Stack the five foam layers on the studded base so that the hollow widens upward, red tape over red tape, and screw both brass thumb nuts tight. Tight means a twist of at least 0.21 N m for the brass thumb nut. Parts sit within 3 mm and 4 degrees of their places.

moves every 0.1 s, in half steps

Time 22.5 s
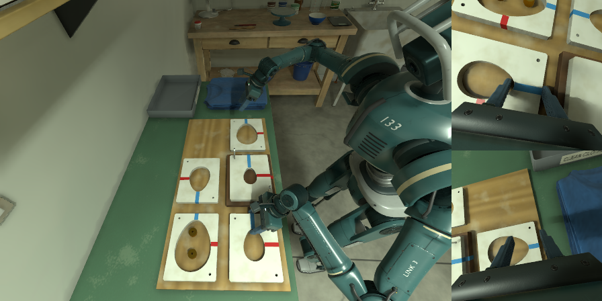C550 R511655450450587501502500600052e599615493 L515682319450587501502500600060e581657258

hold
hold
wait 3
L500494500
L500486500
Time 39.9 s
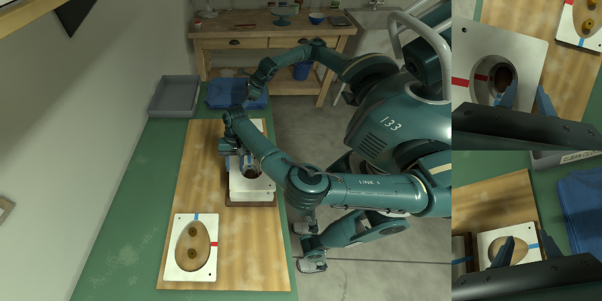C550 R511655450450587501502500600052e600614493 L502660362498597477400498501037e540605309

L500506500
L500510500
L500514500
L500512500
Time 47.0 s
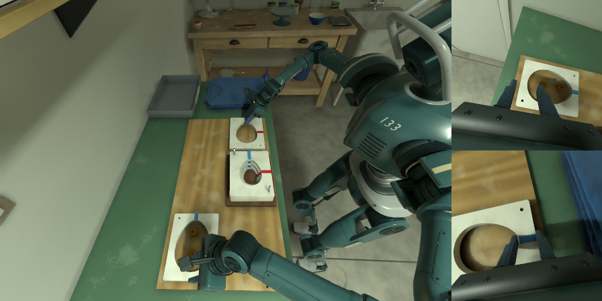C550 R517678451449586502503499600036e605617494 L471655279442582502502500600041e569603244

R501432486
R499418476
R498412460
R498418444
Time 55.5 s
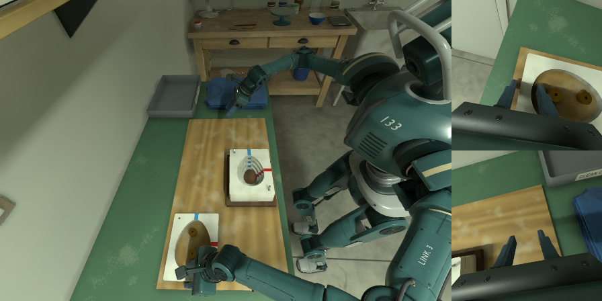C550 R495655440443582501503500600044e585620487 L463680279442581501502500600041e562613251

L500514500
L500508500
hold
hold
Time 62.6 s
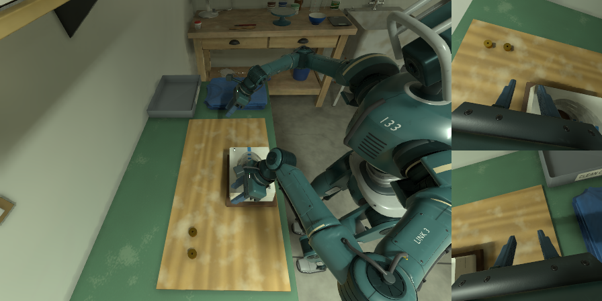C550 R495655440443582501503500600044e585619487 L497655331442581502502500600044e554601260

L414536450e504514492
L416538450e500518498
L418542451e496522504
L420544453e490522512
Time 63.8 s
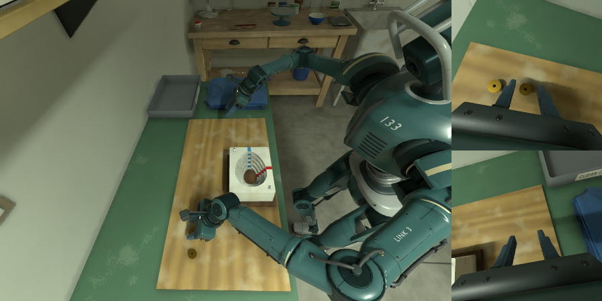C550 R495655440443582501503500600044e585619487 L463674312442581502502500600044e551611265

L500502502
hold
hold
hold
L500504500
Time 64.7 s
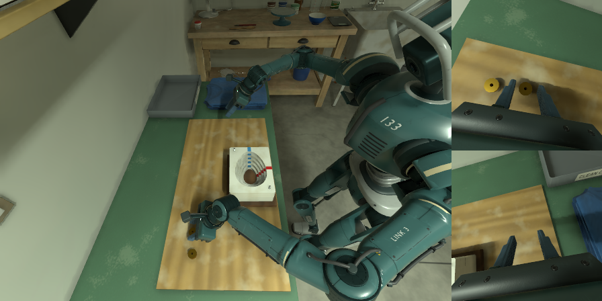C550 R495655440443582501503500600044e585619487 L463678312442581502502500600044e551613265

L500522500
L500518500
L500510500
L500504500
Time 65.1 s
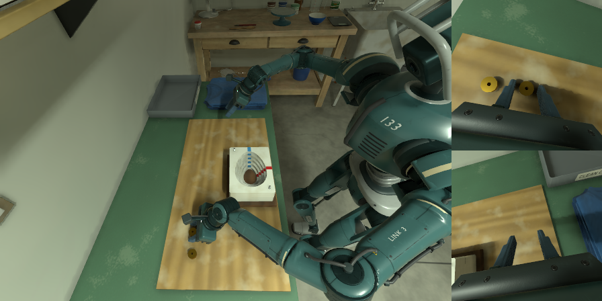C550 R495655440443582501503500600044e585619487 L463681312442581502502500600044e551614266

hold
L500500500500500500477
hold
hold
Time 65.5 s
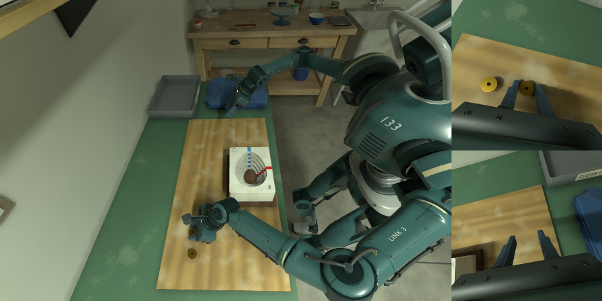C550 R495655440443582501503500600044e585619487 L463681312442581502502500600029e551615266

hold
hold
hold
hold
L500500500500500500490
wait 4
L502494502500502500500
L504486506
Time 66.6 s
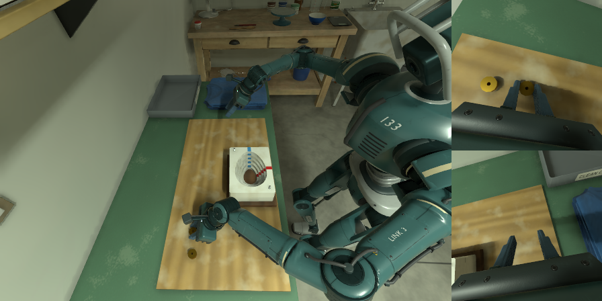C550 R495655440443582501503500600044e585619487 L463680312442581502503500600028e551614266

L509474518500506500500
L517466535500510500500
L528460555500514500500
L535458572500516500500e494476508
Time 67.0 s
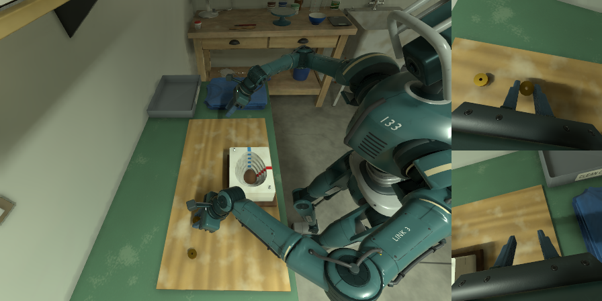C550 R495655440443582502503500600044e585619487 L468673321442581507511500599028e551611265

L540460586500518500500e489470516
L544466590500516498500e487478521
L546468594500516498500e483484529
L544468592500516500500
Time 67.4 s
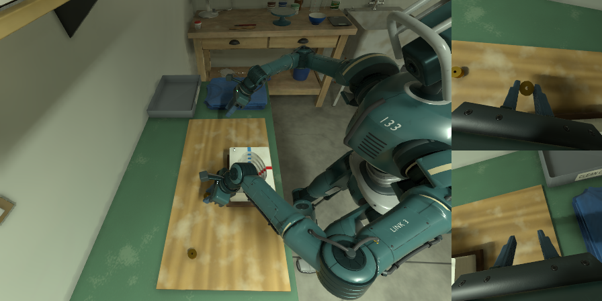C550 R495655440443582502503500600044e585619487 L477665341444581514523500597028e548607270

L546470592500516500500
L546472592500516500500
L544472592500516500500
L546472594500516500500e482480553
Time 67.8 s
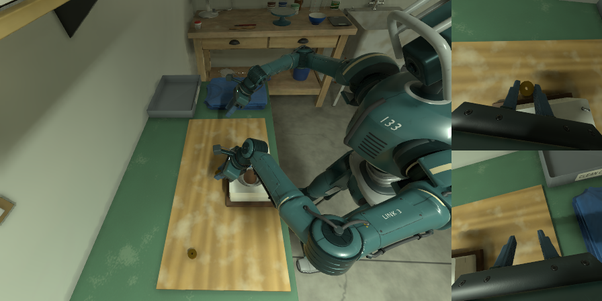C550 R495655440443582502503500600044e585619487 L487659360445581520534500594028e545604278

L546472592500516500500
L546474594500518500500
L544478588500518500500
L541480580500518500500
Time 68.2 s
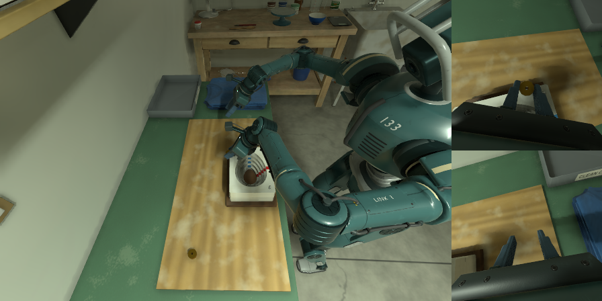C550 R495655440443582502503500600044e585619487 L496655377448581525545501589028e542601290

L531488561502514500500
L522494543502512500500
L511502522
L504506510
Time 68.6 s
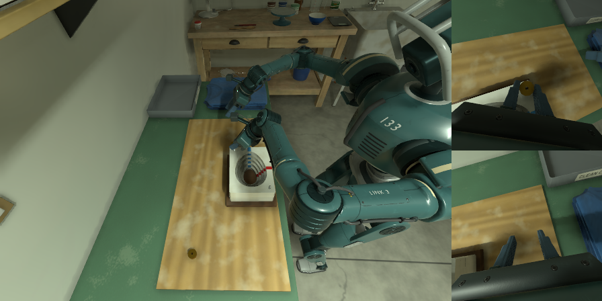C550 R495655440443582501503500600044e585619487 L501653387450581530552500585028e541601297

L500508502
hold
hold
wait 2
L500502500
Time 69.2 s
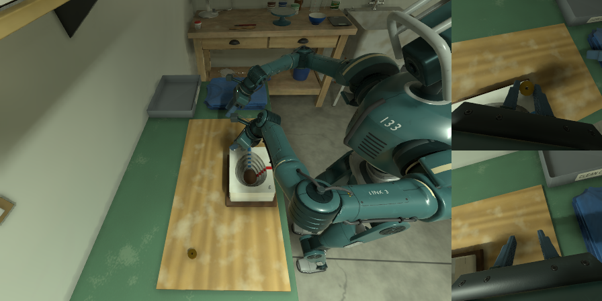C550 R495655440443582501503500600044e585619487 L501654387450581530552500585028e541601297

hold
L500504500
L500504502
L500508502
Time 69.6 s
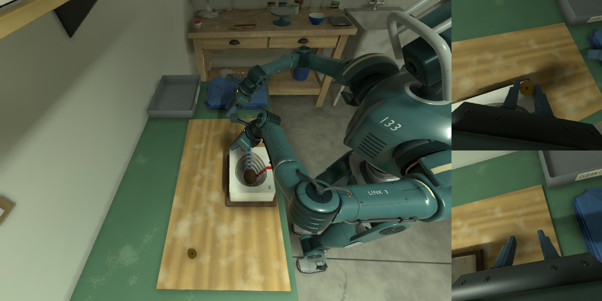C550 R495655440443582501503500600044e585619487 L501655388450581530552500585028e541602297

L500510500
L500510500
L500510500
L500512500
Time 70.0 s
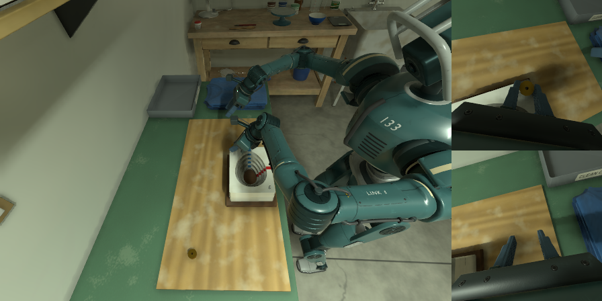C550 R495655440443582502503500600044e585619487 L501657388450581530552500585028e540603297

L500514500
L500510500
L500506500
L500502500
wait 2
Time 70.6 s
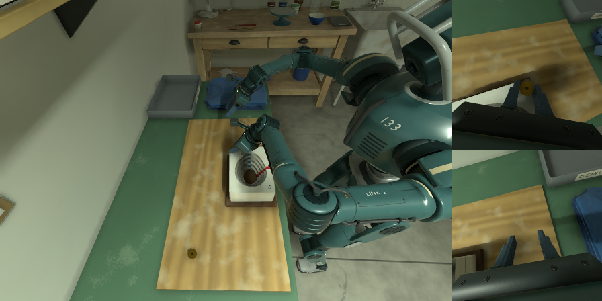C550 R495655440443582501503500600044e585619487 L501659388450581530552500585028e540604297

L500502500500500500516
hold
hold
hold
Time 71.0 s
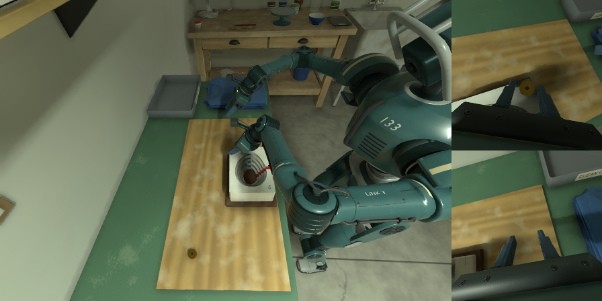C550 R495655440443582501503500600044e585619487 L501660388450581530552500585044e540604297

R500500498500496498500 L500496500
R500500496500488498500 L500492500
R502498490500474496500 L500480500
R505500482500458492500 L498464498500498500500e502472498
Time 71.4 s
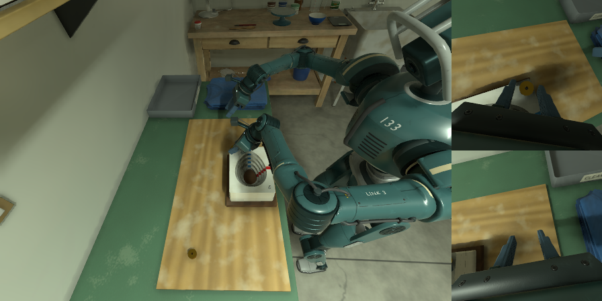C550 R495655439444583496493500600044e585619487 L501658388450581530552500585044e540603297

R505498472502444490500 L495450488498494498500
R505498464504434490500 L489442474496488494500
R508496458504426490500 L480444451496480490500
R510498456506424488500 L471458427495472488500
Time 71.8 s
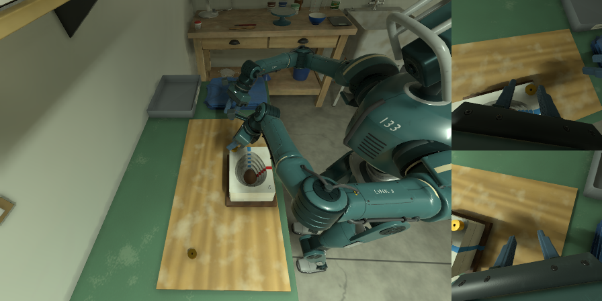C550 R497655432458587475448500586044e583619486 L499646382451584525544500590044e541596295

R510498454508424490500e457494472 L464478410495468488500
R510498452508426492500 L460498400495468486500
R510496454510426494500 L460514396495470486500
R510498454512424495500 L462526394497472486500
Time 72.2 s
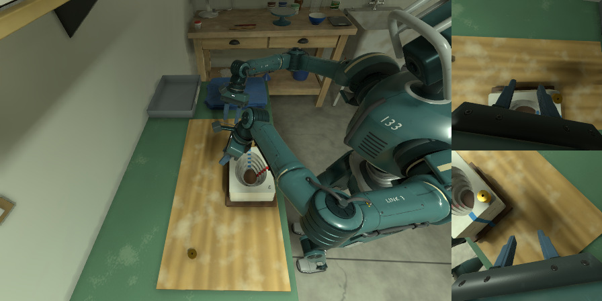C550 R499655423479591465414500552044e573618479 L492644364455588512525500597044e543594286

R510496454512426497500 L462530396499472486500
R510498456514426499500 L462534398499472488500
R510496458514426501500 L462536400499472488500
R508496458512426502500 L462540402499474488500
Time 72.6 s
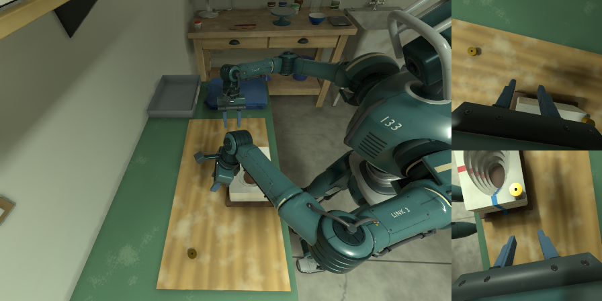C550 R501654412502595470400500491044e562617469 L482652339464593501502499600044e545598277

R508498458512426502500 L462540402500474488500
R506496458512426504500 L464542402500472488500
R504496458512426508500 L464542404502472488500
R504496460510426510500 L464544406502472488500
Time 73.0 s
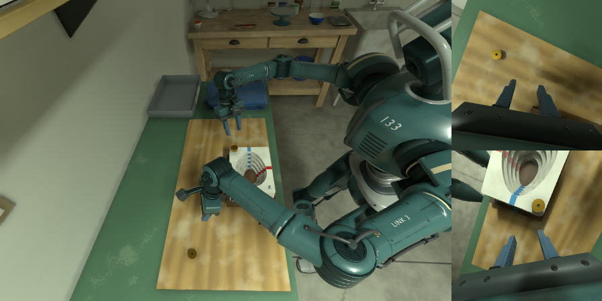C550 R502653403512598483420500441044e554614458 L474661318473596496482499598044e547603273

R502496460510424510500 L464544406503472486500
R502496462508426510500 L468544413503470486500
R502496462505426512500 L471542425504470488500
R500496462503424512500 L476536441504474490500
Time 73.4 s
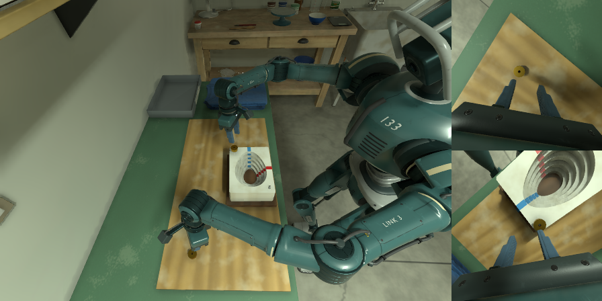C550 R503652395511599496463500407044e549612449 L467670300484599494461499592044e545609276

R497496466501426512500 L486528461502482494500
R499500470500428512500 L493520480500490496500
R499500476500436512500 L496512494
R499502484500450510500 L498506500
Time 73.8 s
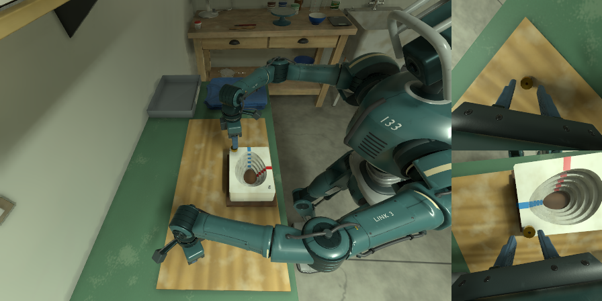C550 R502652388503600501515500401044e548610445 L465675294489599494453500588044e544612281

R498506490498466506500
R500510496498482504500
R500510500
R500508500
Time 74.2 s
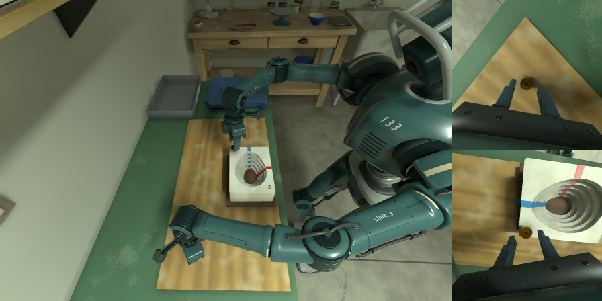C550 R502653387499600500531501405044e548611446 L465675294489599494453500588044e544612281

hold
hold
hold
R500504500 L500504500
R500508500 L500508500
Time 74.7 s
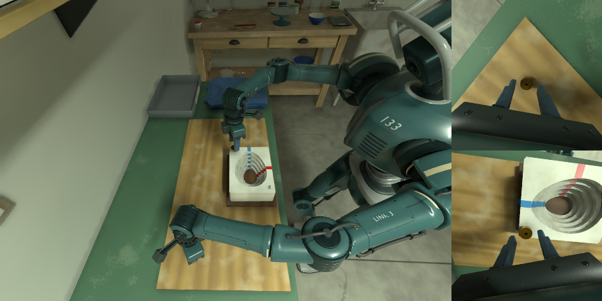C550 R502654387499600500530501405044e548612446 L465676294488599494453500588044e544612281

R500514500 L500516500
R500518500 L500522500
R500522500 L500524500500498500500
R500522500 L500522500
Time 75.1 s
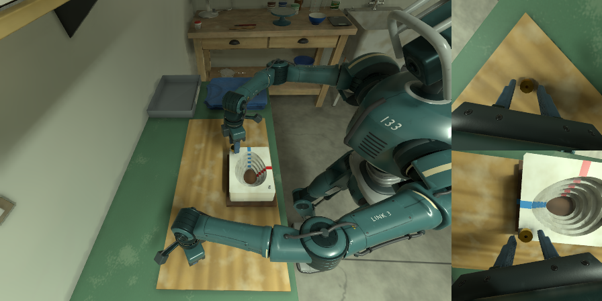C550 R502658387499600500530501405044e548613446 L465680294489599494452500588044e544615282

R502516500 L500518500
R502510500 L500512500
L500506500
hold
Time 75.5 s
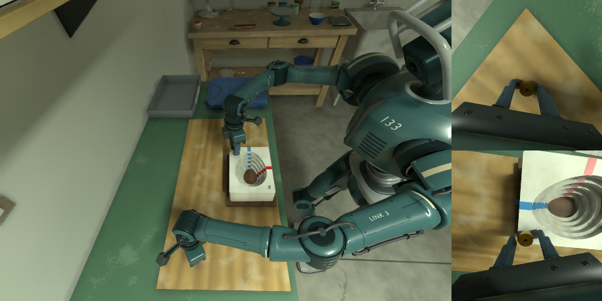C550 R502660387499600500530501405044e548614446 L465682294489599494452500588044e544616283

R498500500500500500477 L500500500502500500478
hold
R500500500 L500500500500500500500
hold
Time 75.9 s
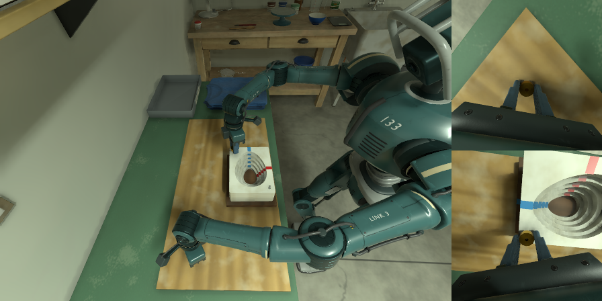C550 R502660387499600500530501405028e548614446 L465682294489599495452499588028e544616283

hold
L500500500
L500500500500500500492
R502500498500500500490
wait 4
R502500498500530500500 L502494502
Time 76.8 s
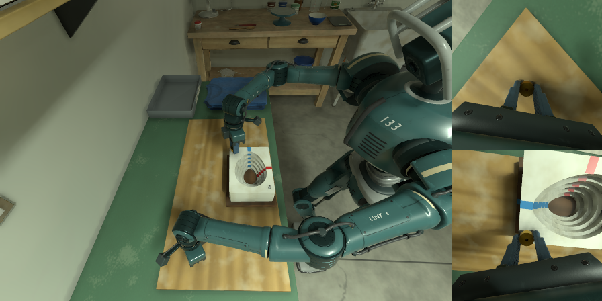C550 R502660387499600501528501404028e548614446 L465682294489599495452499588027e544616283

R502500498500564500500 L508484504500498500500
R502500498500592500500 L521470513500492500500
R502500498500608500500 L539462526500486500500
R502500498500616500500 L558456542500484500500
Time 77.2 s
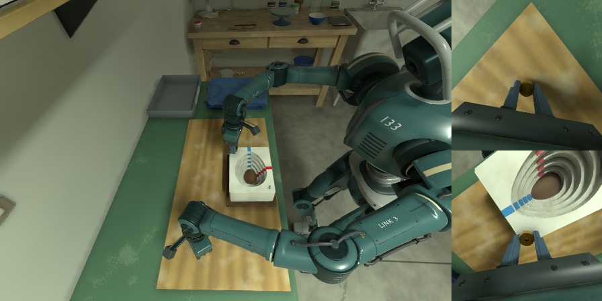C550 R502660387499600501470500405028e548615446 L469677297488599494447499585027e546612276

R502500498500618500500 L574456553500480498500e518464453
R502500498500618500500 L584458560502480498500
R502500498500618500500 L588462562502480498500
R502500498500618500500 L589464564500480498500
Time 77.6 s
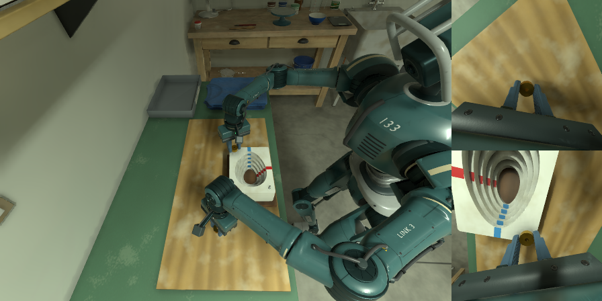C550 R502660387499600501404499472028e548617445 L488667311489599493435499576027e550606266

R500500498498618500500 L589466566500480498500
R500500498498618500500 L589468566500482498500
R500500498500616500500 L587470566500482498500
R500500498500616500500 L587470566500482498500
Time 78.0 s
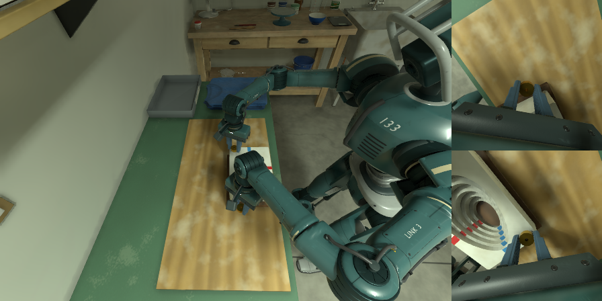C550 R502660387499600501416499555028e548619445 L507661325491599491425499566027e551602265

R500500498500618500500 L589470566500480498500
R500500498500618502500 L587472564500478498500
R500500498500618502500 L583474564502478500500
R500500498500616500500e500498498 L568482551502482500500
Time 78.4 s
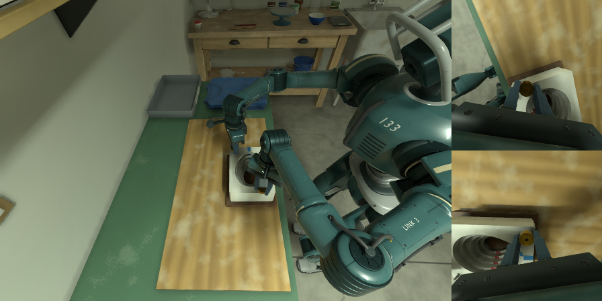C550 R502660387499600501487499599028e549621445 L525655338492599490416498554027e549599269

R500500498500618500500 L552490538500484498500
R500500498500618500500 L531500523500490498500
R500500498500616500500 L513506513500494498500
R500500498500618500500e500502498 L506508504
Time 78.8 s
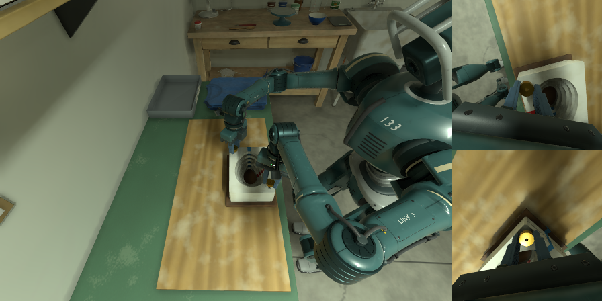C550 R502660387499600501567500574028e549622444 L531655342494599490412499548027e547598273

R500500498500618500500e500484506
R500500498500618500500 L500502500
R500500498500614500500
R500500498500592500500
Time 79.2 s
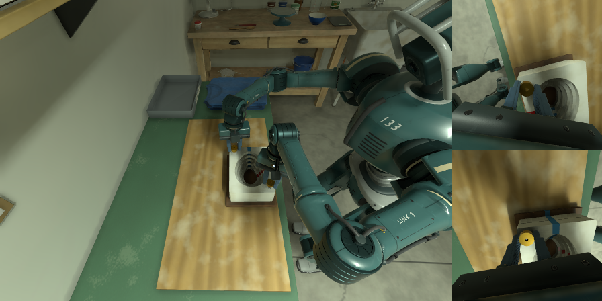C550 R502660387499600501600501500028e549620444 L531656342494599490412499548027e547598274

R500500498500564500515
R500500498500532500509
R500500500500510500500
hold
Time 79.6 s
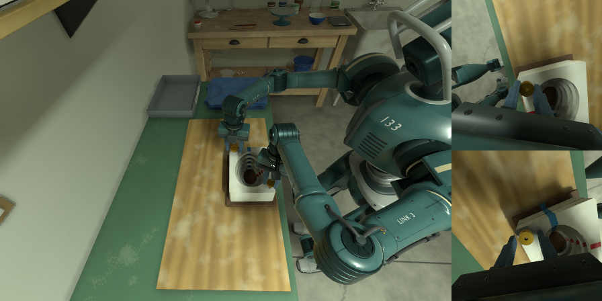C550 R502660387499600501598501479043e549621444 L531656342494599490412499548027e547598274

L500500500
hold
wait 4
R500500502
hold
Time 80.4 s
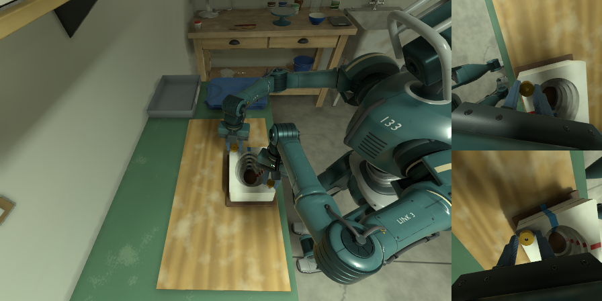C550 R502660387499600501598501479037e549621444 L531656342494599490412499548027e547598274

hold
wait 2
L500502500
L500504500
L500506500
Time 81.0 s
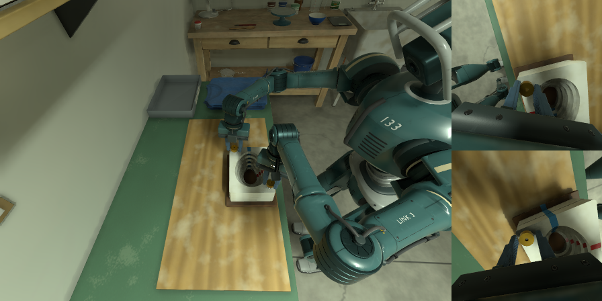C550 R502661387499600501598501479037e549621444 L531656342494599490412499548027e547598274

L500506500
L500508500
L500510500
L500512500
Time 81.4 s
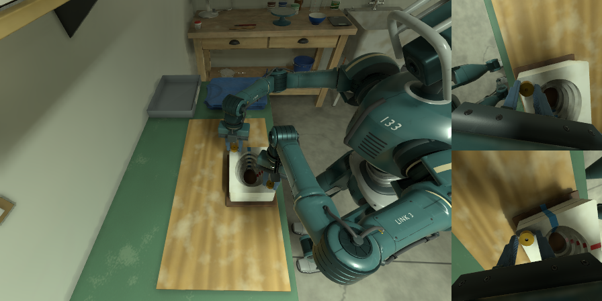C550 R502661387499600501598501479037e549621444 L531658342494599490412499548027e547599274

L500514500
L500514500
L500510500
L500506500
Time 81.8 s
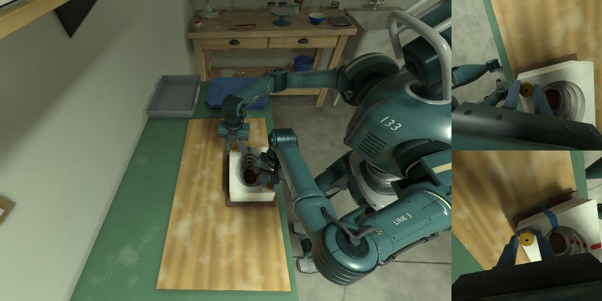C550 R502660387499600501598501479037e549621444 L531661342494599490412499548026e547600274

L500502500500500502504
hold
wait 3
R500500500500470500500 L500502500500526500500
R500500500500438502500 L500502500500552500500
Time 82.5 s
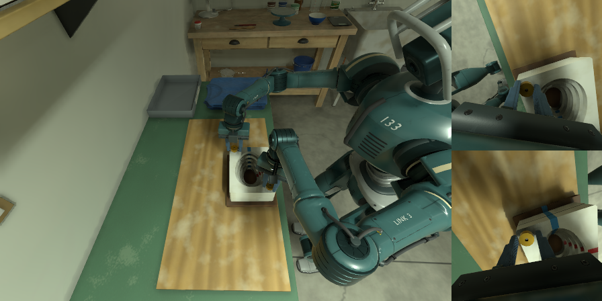C550 R502661387499600501600501494037e549621444 L531661342492599490419499558026e547600274

R500500500498410502500 L500502500500574500500
R502500500498394500500 L500502500500588500500e509496482
R500500500500386500500 L500502500500594500500
R500500500500386500500 L502502500500596500500
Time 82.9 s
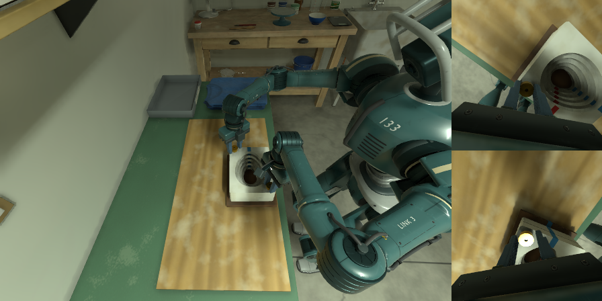C550 R502661387499600500576501565037e549620445 L531661343488599496469500595026e548600271

R500498500498386500500 L502502500500594500500
R500500500498386500500 L502502500500594500500
R500500500498386502500 L502502500500596500500e511498478
R500500498500386502500 L502502500500596498500
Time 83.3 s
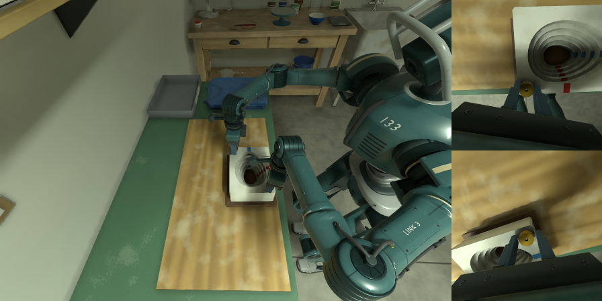C550 R502660387500600499502501600037e549618446 L531661343488599505537500593026e550601267

R500498500500384500500 L502502498500596498500
R500500500500386500500 L502502498500594500500
R500500500498386500500 L502502498500594500500
R500500500498384500500 L502502498500596498500
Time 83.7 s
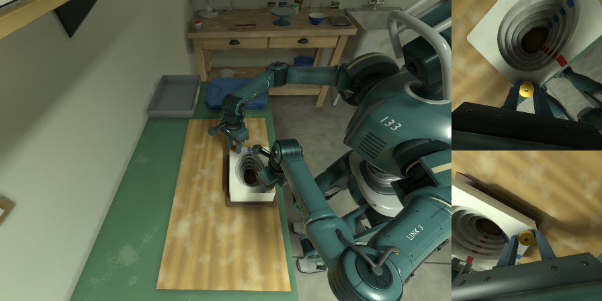C550 R502660387501600499427501568037e548616446 L531661343493599511588501548026e552602264

R500500500498386500500 L502502496500594498500
R500500498498386500500 L502502496500594500500e502502496
R500500498500386502500 L502502496500594500500
R500500500500386502500 L500502496498594500500
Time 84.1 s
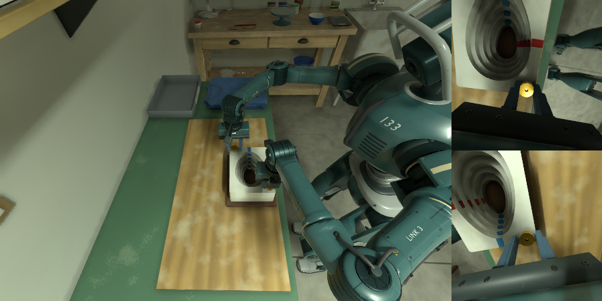C550 R502660387501600500400501491037e548614446 L532661343501599512598501481026e552603264

R500500500500386500500 L500502496498594500500
R500500500498386500500 L500502496500594500500
R500500498498386500500 L500502496500594500500
R500500500500386500500 L498502496498594500500e489496520
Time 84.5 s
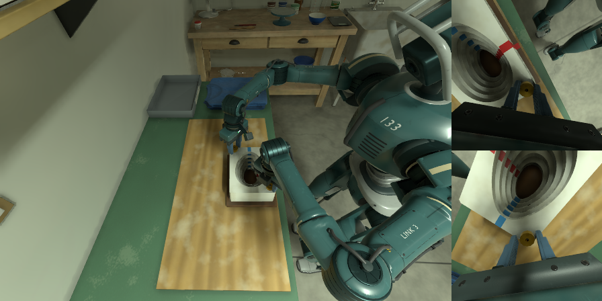C550 R502660387501600501432501426037e548613446 L532661343508599509570501429026e550605266

R498500500500384502500 L498502496498596500500
R498500500498386500500 L498502496500594500500
R500500500498386500500 L498502496500596500500
R500500498500392500500 L496502498500594500500
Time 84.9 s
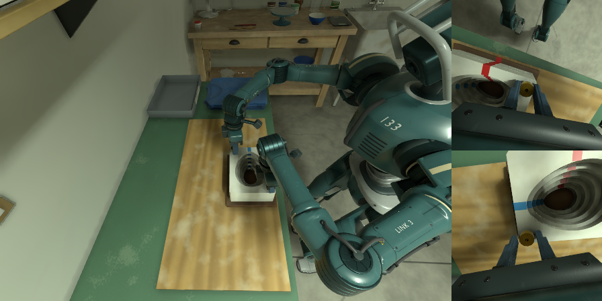C550 R502660387499600501511501401037e548612446 L532661343511599501507500400026e548604270

R500502500500412500500 L496502498500594500500
R500502500500438500485 L496502498500594502500
R500500500500468500500 L496502498500594502500e493494516
L496502500500592500500
